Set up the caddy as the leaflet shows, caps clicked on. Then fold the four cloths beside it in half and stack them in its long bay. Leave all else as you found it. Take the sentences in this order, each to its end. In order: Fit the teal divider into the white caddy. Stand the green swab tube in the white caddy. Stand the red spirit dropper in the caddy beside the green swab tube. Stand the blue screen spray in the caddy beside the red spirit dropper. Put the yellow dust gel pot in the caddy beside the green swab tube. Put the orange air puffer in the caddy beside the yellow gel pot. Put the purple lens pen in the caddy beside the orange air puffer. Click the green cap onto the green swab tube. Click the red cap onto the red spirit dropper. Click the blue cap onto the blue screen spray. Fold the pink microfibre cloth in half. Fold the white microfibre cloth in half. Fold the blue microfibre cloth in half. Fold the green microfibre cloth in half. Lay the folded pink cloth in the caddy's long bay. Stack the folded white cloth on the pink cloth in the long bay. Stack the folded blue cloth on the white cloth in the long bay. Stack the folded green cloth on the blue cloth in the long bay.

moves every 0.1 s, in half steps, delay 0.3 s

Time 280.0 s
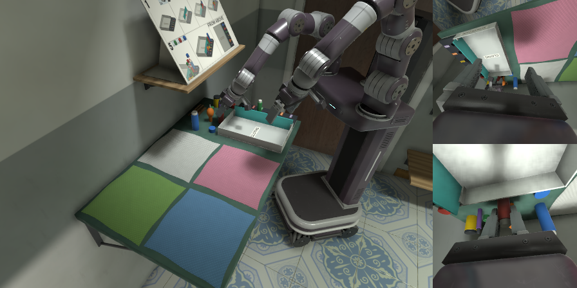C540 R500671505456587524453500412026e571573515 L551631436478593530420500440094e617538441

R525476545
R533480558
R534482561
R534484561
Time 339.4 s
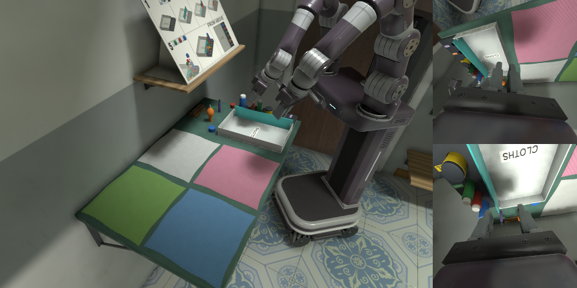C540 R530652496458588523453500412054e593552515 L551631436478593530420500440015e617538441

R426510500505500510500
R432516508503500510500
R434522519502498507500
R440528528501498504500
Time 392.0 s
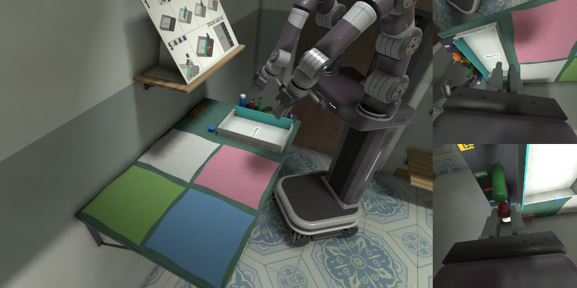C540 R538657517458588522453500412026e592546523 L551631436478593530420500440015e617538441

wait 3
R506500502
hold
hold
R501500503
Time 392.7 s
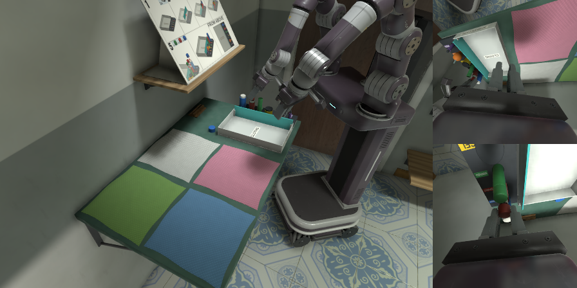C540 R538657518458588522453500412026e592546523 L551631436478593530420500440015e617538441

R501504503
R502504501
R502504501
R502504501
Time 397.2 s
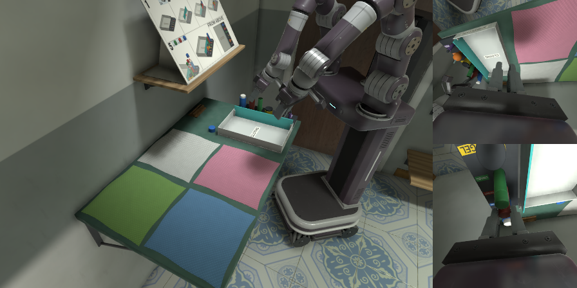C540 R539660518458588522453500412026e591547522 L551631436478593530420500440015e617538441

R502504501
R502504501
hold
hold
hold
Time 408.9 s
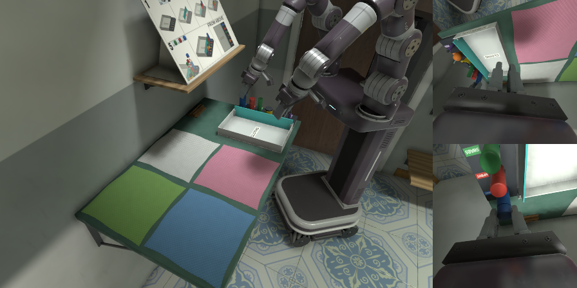C540 R528658523467593517453500412031e587548528 L551631436478593530420500440015e617539441

R501504503
hold
R501506503
R501508503
R501510503
hold
R501512503
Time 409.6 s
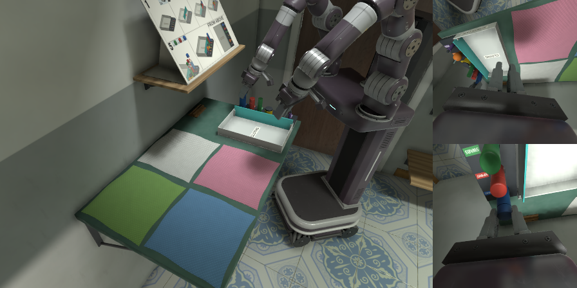C540 R528658523467593517453500412031e587549528 L551631436478593530420500440015e617539441

R501514503
hold
R501514504
R499516504
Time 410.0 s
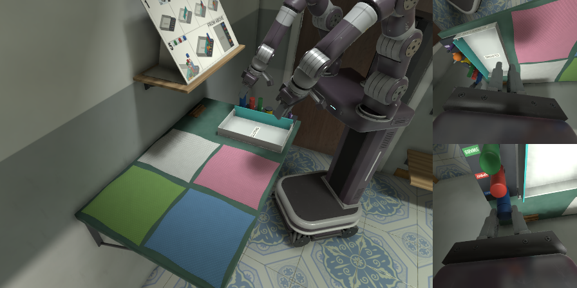C540 R528658523466593517453500412031e586549528 L551631436478593530420500440015e617539441

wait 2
R501514504
R501510504
R501506503
R501502503
R501498503
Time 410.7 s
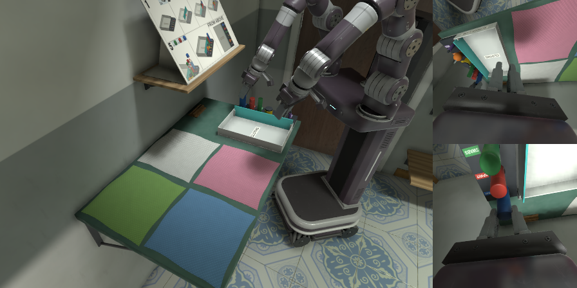C540 R528658523466593517453499412031e586549528 L552631436478593530420500440015e617539441

R501496503
hold
hold
R502496501
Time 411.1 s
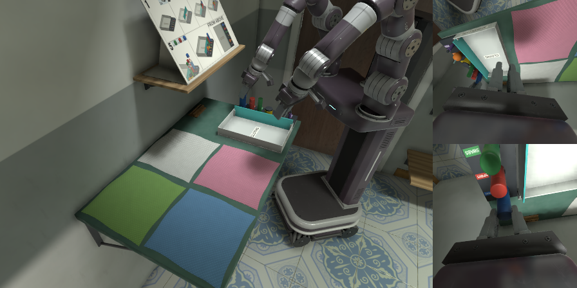C540 R528658523467593517453500412031e587549528 L551631436478593530420500440015e617539441

hold
hold
R502500501
hold
hold
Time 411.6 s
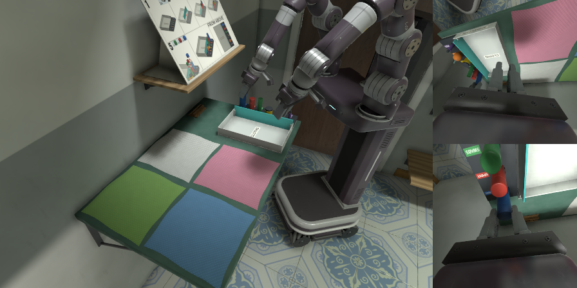C540 R528658523467593517453500412031e587548528 L551631436478593530420500440015e617539441

hold
R502498501500500500517
hold
hold
hold
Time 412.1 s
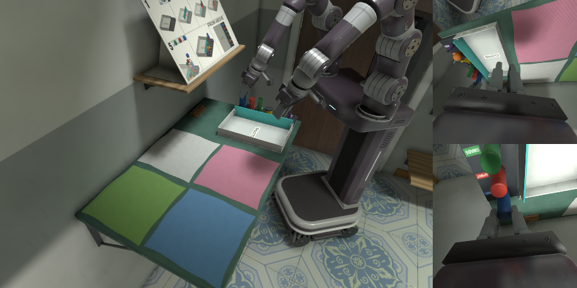C540 R528658523467593517453500412039e587548528 L551631436478593530420500440015e617539441

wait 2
R504488499
R507476498
R513464494
R515458486498500499500
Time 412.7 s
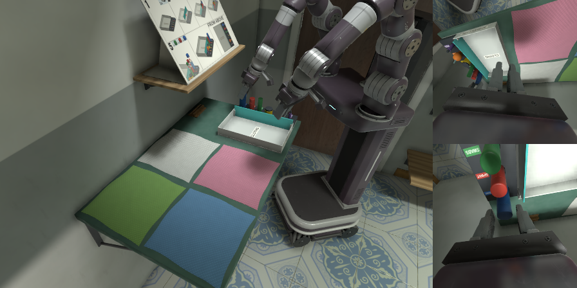C540 R528657523467593517453500412048e587548528 L551631436478593530420500440015e617539441

R521462471496502494500
R526472456492504487500
R525480445491506482500
R526486443489506482500
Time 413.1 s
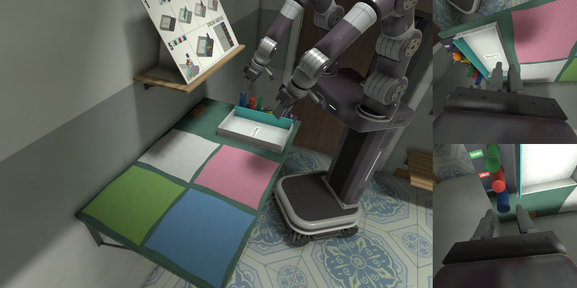C540 R531649519468593516452499412048e593544529 L551631436478593530420500440015e617539441

R522492455492504487500
R516494467494502492500
R510496484
hold
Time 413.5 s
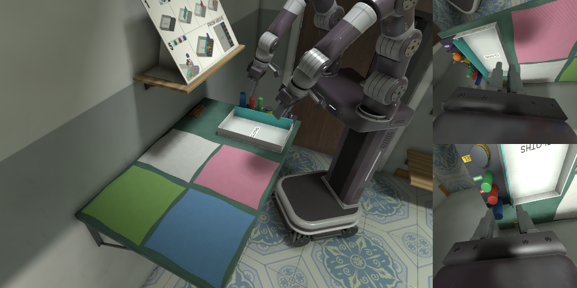C540 R536646509479597512449500414048e594543527 L551631436478593530420500440015e617539441

R502500501498500499500
hold
hold
hold
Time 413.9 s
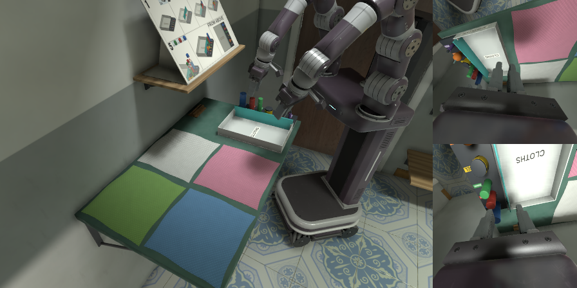C540 R537645506481598511448500414048e594544526 L551631436478593530420500440015e617539441

B504505501
B510514504
R499498497 B517524506
B524533508
B529540510
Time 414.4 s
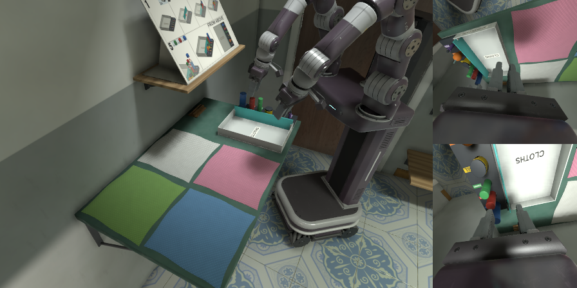C540 R537645506482598510449499414048e594544525 L551631436478593530420500440015e617539440

B533546512
B536551513
B538553514
B538553514
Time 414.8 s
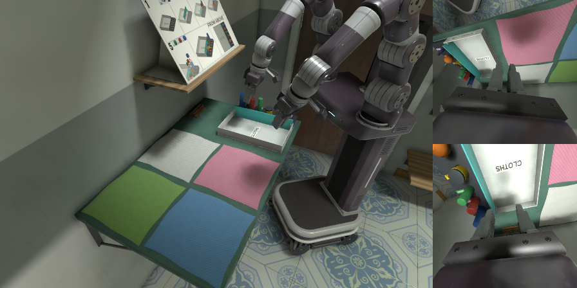C540 R528645485481598510451499413048e583544503 L545631415477593529422500438015e609539419

B537552513
B535549512
B531543511
B526536510
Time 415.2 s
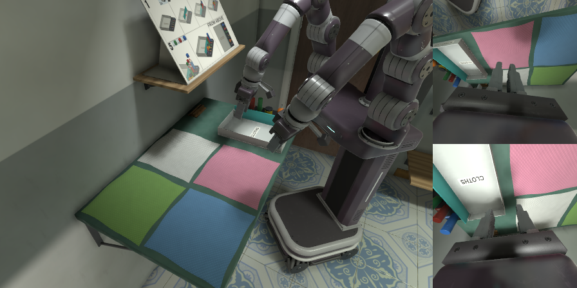C540 R519645458481598509454500411048e574544482 L537631389476593529424500435015e603539399

B520528508
B513518505
B506508502
hold
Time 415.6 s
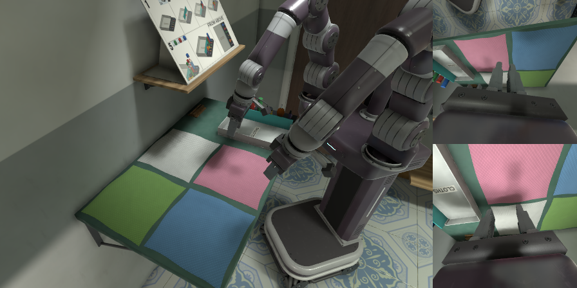C540 R510645430481598509457500410048e564543455 L531631362475593528426501432015e596539373

hold
hold
hold
hold
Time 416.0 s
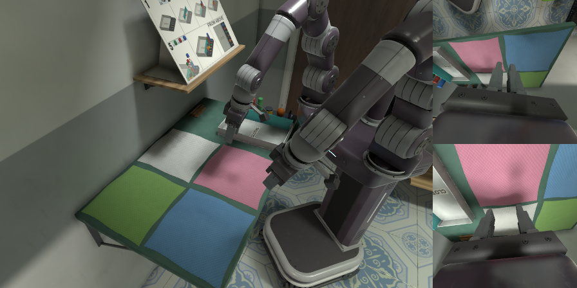C540 R508645426481598509458500409048e563543452 L530631358475593528427500432015e595539370

hold
hold
R499504504498500499503 L504506514498498499535
R495512502499502497500 L504516525497496497500
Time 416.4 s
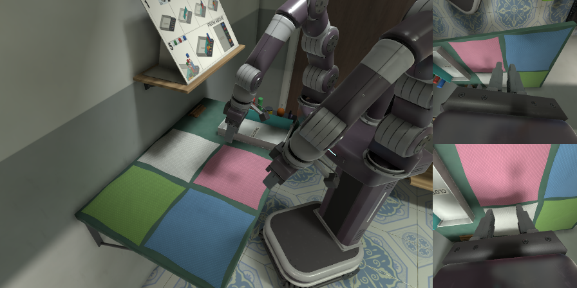C540 R508645426481598509458500409048e563544452 L530631358475593528427500432015e595539370

R490522503498502495500 L505526535494494494500
R488526504498502495500 L506532544493492491500
R485530506496502494500 L509538554493490491500
R483532505496504494500 L509542558493490491500
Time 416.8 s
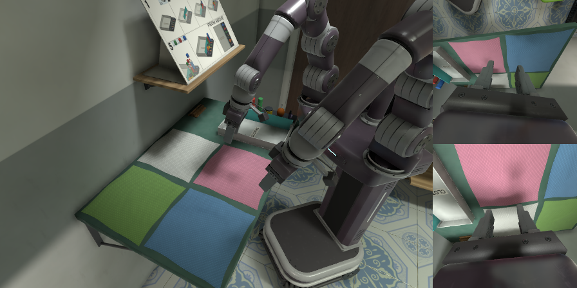C540 R508647427482598508457500410051e562544452 L530633361475593526428500431050e595539371

R483534507496504492500 L511542561491490490500
R483534505496502492500 L511542561491490490500
R483536505496502494500 L509542560491488490500
R483536505496504494500 L509544558491488490500
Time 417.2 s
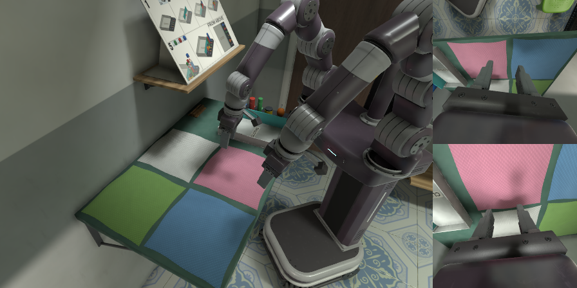C540 R504654427487599506455500411051e554550450 L531642373481596518433501425050e591540377

R483536505496504492500 L509544558493490491500
R486536504496502492500 L511544559493490489500
R489536502 L510544556493488489500
R490534503497500497500 L511548553493488491500
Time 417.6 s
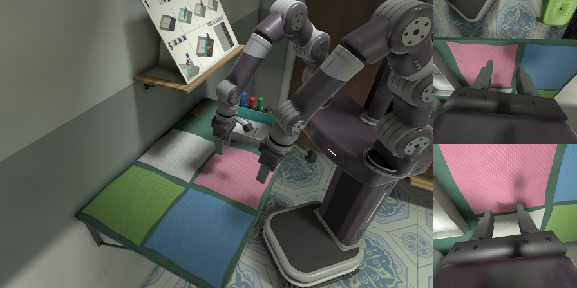C540 R501661428492600504453500412051e548554449 L532651384486598511439500421050e587542382

R492534504 L511554546494490492500
R492534504499500497500 L510558539496492492500
R492534504499500497500 L508556532496492494500
R495530502497500497500 L508552526498494495500
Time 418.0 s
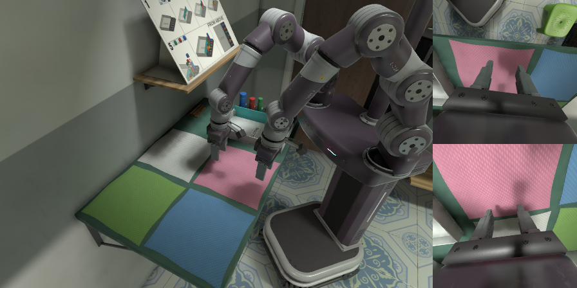C540 R497670429497600501453500412051e541562448 L534663397494600503447500415050e576549392

R495524502 L508544520499496497500
R497516501 L507532515499496497500
R500508500 L506516506
L504504501
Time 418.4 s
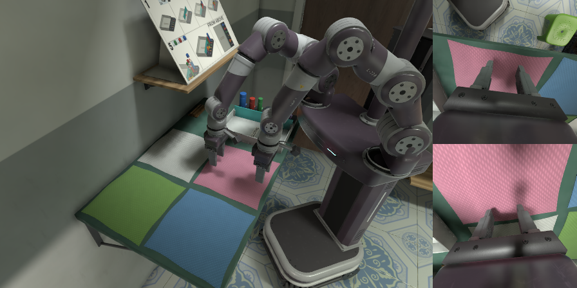C540 R496678430500600500453500412051e536567448 L535675404499600500451500413050e569557398

hold
hold
hold
hold
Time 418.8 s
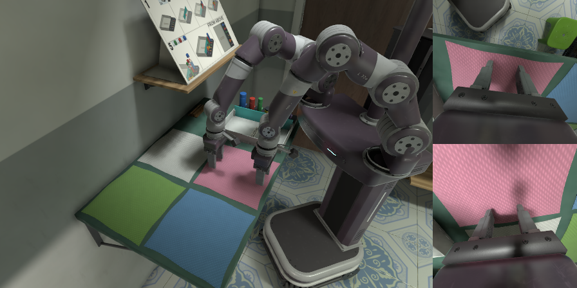C540 R495680430500600500453500412051e536568448 L536678406500600500452500412050e567559399

R501498498
hold
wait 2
R503500499 L502502501
R502506501 L502508501
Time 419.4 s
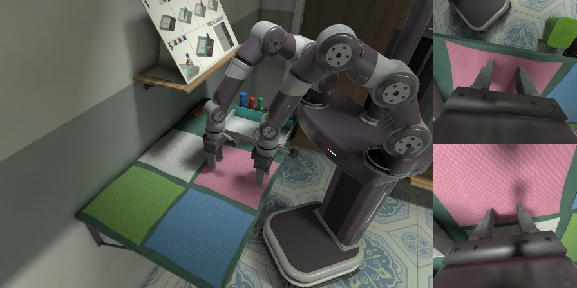C540 R495680430500600500453500412051e536568448 L536678406500600500452500412050e568559399

R502512501 L502512501
R502512501 L500510500
R503510499 L503508499
R503506499 L503506499
R502504501 L503504499
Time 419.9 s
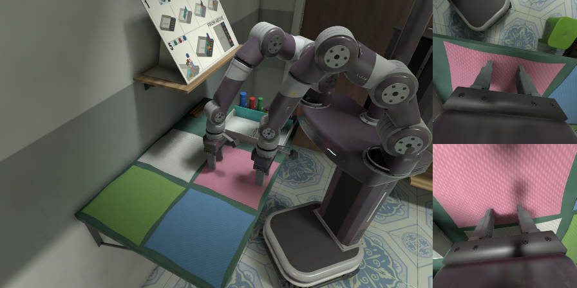C540 R495681430500600500453500412051e535569448 L536680406500600500452500412050e567560399

R502506501500500500497 L502504501
R502504501500500500496 L502504501
L502506501
R503504499498500499503
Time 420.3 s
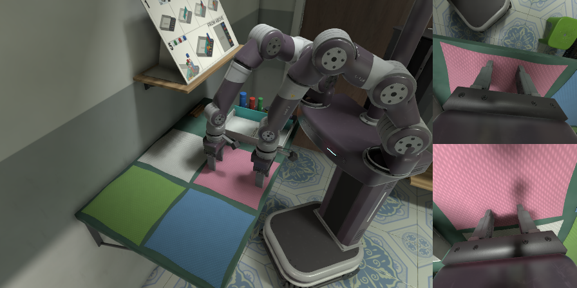C540 R495683430500600500453500412051e535570447 L536681406500600500452500412050e566561399

hold
hold
hold
hold
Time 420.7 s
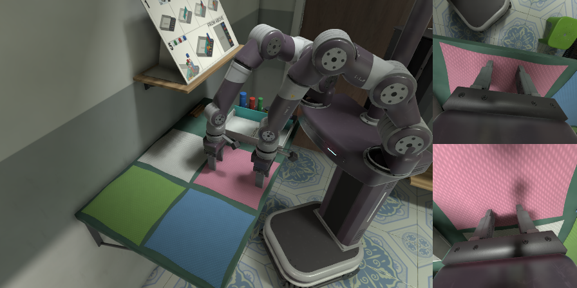C540 R495683430500600500453500412050e535570447 L536682406500600500452500412050e565562399

hold
R502504501501502498500 L502504501
hold
R502504501500500500500 L502502501
R502502501
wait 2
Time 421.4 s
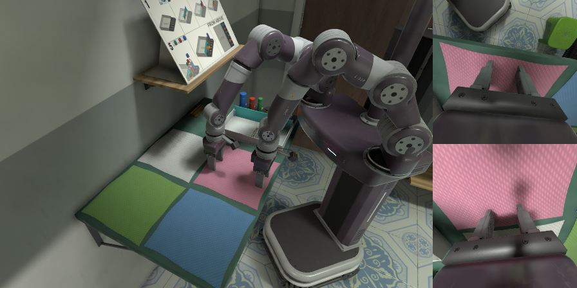C540 R495683430500600501453501412050e535571447 L536682406500600500452500412050e565562399

hold
R504504501500500500492 L502504501500500500492
hold
R502504501501500498492 L502502501500500500492
hold
R502504501500500500492 L501504498500500500492
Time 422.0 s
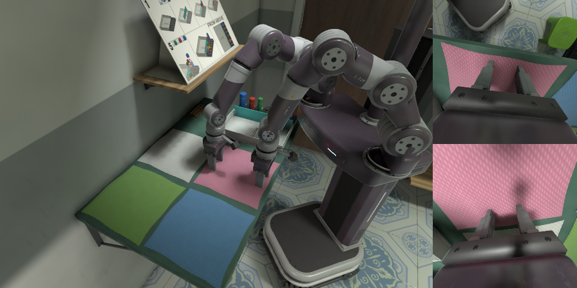C540 R495683430500600501453500412043e535571447 L536682406500600500452500412042e565562399

hold
R504502501500502500492 L502504501500500500492
hold
R502504501500500500492 L503502499500500500492
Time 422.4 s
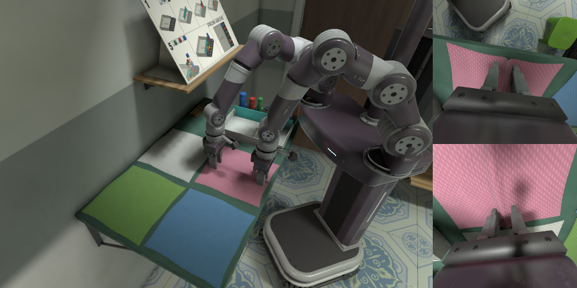C540 R495683430500600501453501412028e535571447 L536682406500600500452500412027e565562399

hold
R502504501501500498495 L503504499500500500495
hold
R502504501500500500497 L502504501500500500497
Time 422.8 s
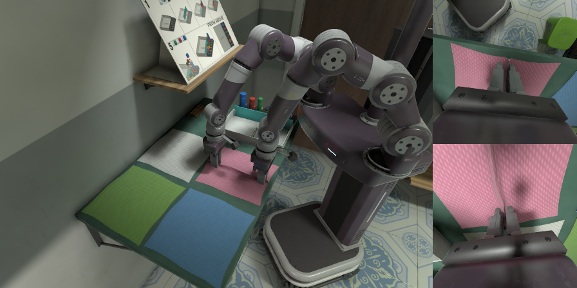C540 R495683430500600501452500412013e535571447 L536682406500600500452500412013e565562399

hold
R502504501500500500497
hold
L502502501500500500497
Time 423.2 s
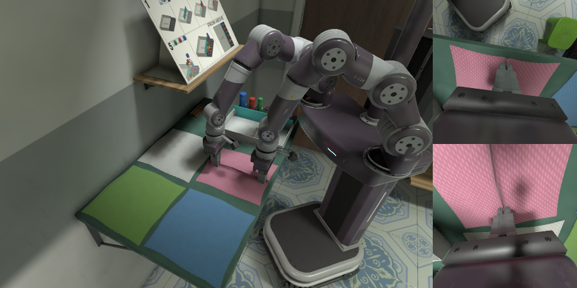C540 R495683430500600501453501412003e534571447 L536682406500600500453500412002e565562399

hold
L502504501
R502502501
hold
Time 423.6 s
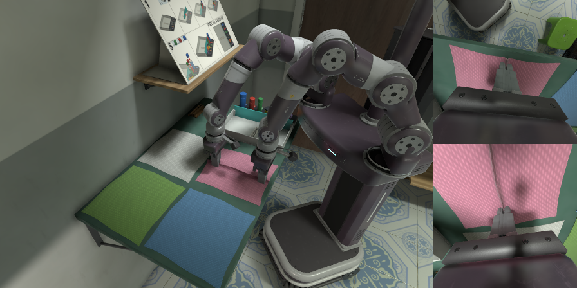C540 R495683430500600501453501412002e535571447 L536682406500600500453500412002e565562399

R502504501
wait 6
R502494501 L503494499
R502484501 L503484499
R501472498501500503500 L503472499501500503500
R501462498 L503462499
R501456498501500504500 L501456498
R498454499 L501454498502500501500
R496454499501502503500 L501454496
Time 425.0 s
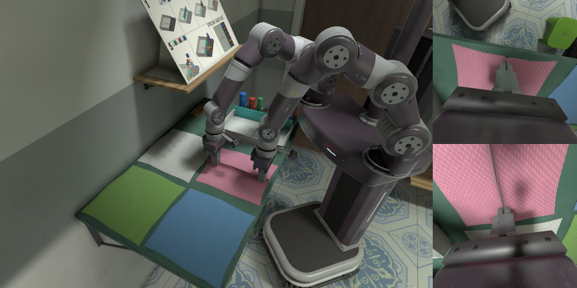C540 R495679429500600501453501412002e537567448 L536678405499600500453500412002e569558398

R496454499503502503500 L499454496
R497452497502500505500 L499452496499500502500
R497450497502500505500 L499452496501500503500
R495450496505500504500 L499450497
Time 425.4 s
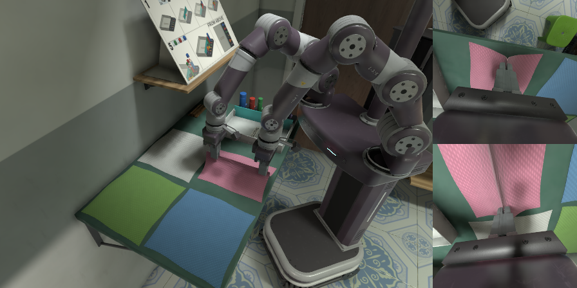C540 R494671429498600501452500412002e540563449 L536669405498600501453500412002e573553396

R493450495505500504500 L497450497501500503500
R495454496503500503500 L497456497
R497460497502500505500 L497462497
R496468499 L499468497500500500500
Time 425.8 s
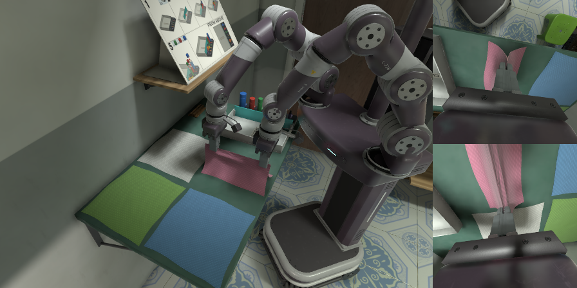C540 R493660428495600503452500412002e544557450 L535659404497600502453500412002e580547394

R496476499503500503500 L501476498
R498486499 L500486500
hold
R500498500500500500500
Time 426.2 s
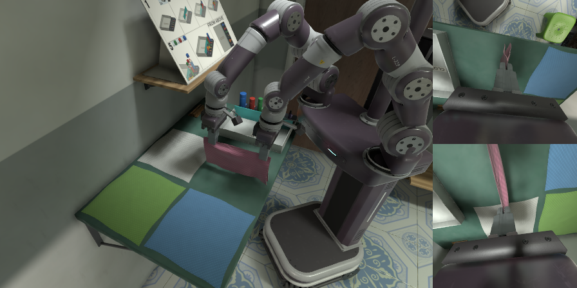C540 R492652428492600505452501412002e547554450 L534651403496600502453500412002e584544393

hold
hold
hold
hold
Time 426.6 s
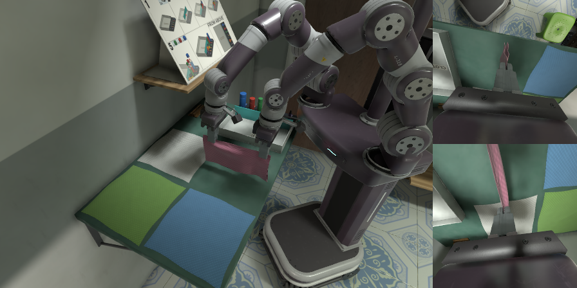C540 R492650427492599506452501412002e548554450 L534649403496600502453500412002e585543393

hold
hold
hold
hold
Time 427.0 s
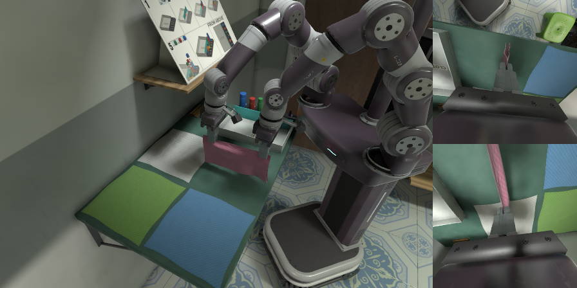C540 R492650427492599506452501412002e548554450 L534649404496600502453500412002e585543393

hold
hold
hold
hold
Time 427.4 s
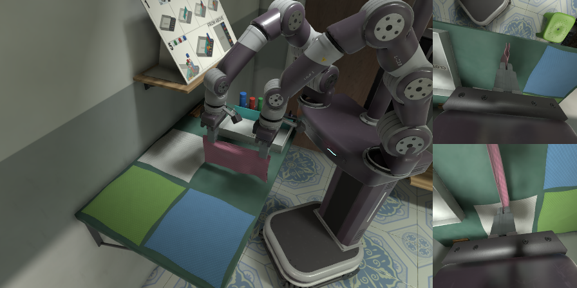C540 R492650427492599506452501412002e548554450 L534649404496600502453500412002e585543393

hold
hold
hold
hold
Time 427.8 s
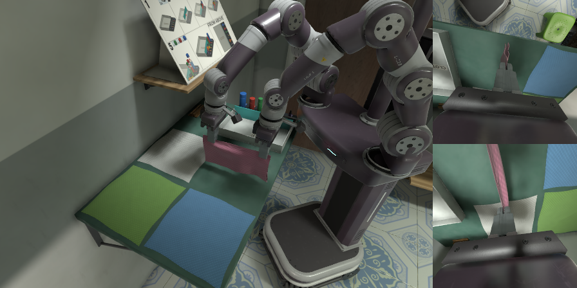C540 R492650427492599506452501412002e548554450 L534649404496600502453500412002e585543393

hold
R503504503 L506504502
R506510506498500499500 L507510505499500502500
R507514509 L507514509
R509516511496500501500 L509516511497502501500
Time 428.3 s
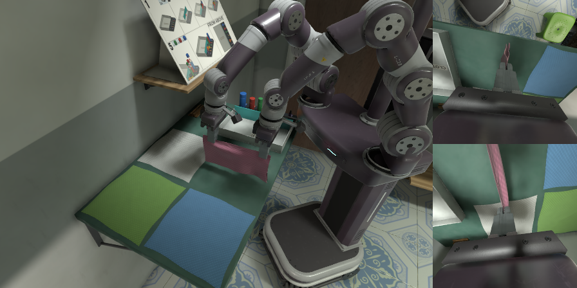C540 R492650427492599506452501412002e548554450 L534649404496600502453500412002e585543393

R510518514 L510518514
R511520517496500499500 L511520517497500501500
R514522520496500499500 L515520518497500501500
R516522522496500501500 L516522520497500501500
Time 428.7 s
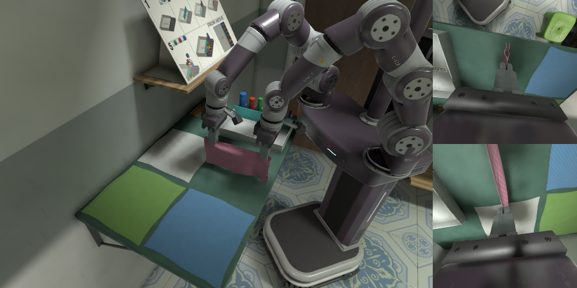C540 R493654429492600504452499412002e547554452 L535653406495600501452499412002e584544394

R516520522496500501500 L517522523496500501500
R515520524496500501500 L517520525495500502500
R515520524 L515518524
R516518522497500501500 L516520522497500501500
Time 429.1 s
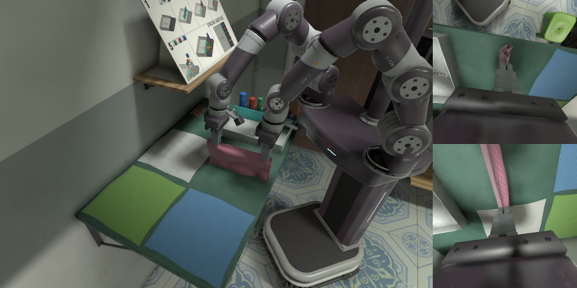C540 R496659434493600500452497412002e547554454 L538657410494600499452497412002e582546398

R514518522496500501500 L516520520496500501500
R514518522496500501500 L514520520496500501500
R513520524497500501500 L514520522
R513520524497500501500 L516520522497500501500
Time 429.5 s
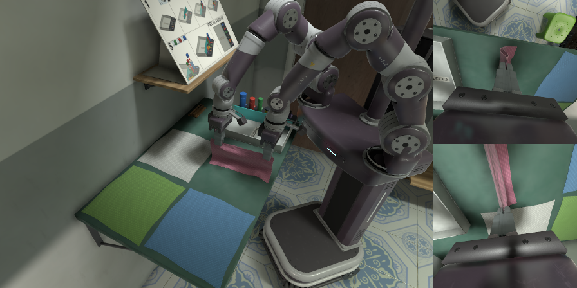C540 R499663438493600498452495412002e546554456 L540661414493600497452494412002e582548402

R516522522497500501500 L518520521
R516522522497500501500 L518522521497500501500
R515522524497500501500 L516522522496500501500
R513522524496500501500 L516522522
